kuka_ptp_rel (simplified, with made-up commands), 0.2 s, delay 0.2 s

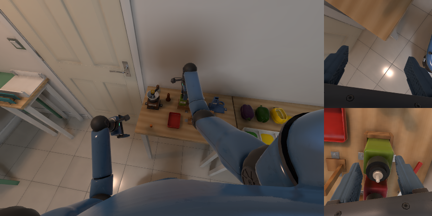R joints 8 38 60 0 -98 89, 647 -295 137, 0 0 -100, 99 -12 0, 56. L joints -4 -1 112 17 -92 97, 489 125 133, 30 -31 -90, -95 -4 -30, 94. Torso joints 800. Base. Camera 100 -16 864, 54 -12 -83, -21 -98 0

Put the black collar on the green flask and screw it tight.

R: PTP_REL {A1 -0.02, A2 -0.04, A3 0.10, A4 -0.01, A5 -0.05, A6 0.03}
R: GRIP(29.9)
L: PTP_REL {A1 0.04, A2 -0.05, A3 0.07, A4 0.02, A5 -0.01, A6 -0.03}
